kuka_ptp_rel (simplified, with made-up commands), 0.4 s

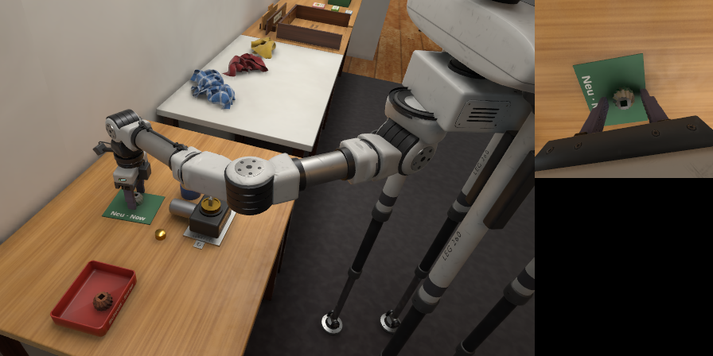R joints -22 85 92 68 -86 -86 -36, 858 -142 24, 0 -1 -100, -19 -98 1, 56. Torso joints 622. Base. Camera 661 617 718, -16 -76 -63, -99 12 10

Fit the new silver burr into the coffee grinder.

PTP_REL {A1 -0.04, A2 -0.10, A3 0.01, A4 0.03, A5 0.09, A6 0.04, A7 0.00}
GRIP(16.1)
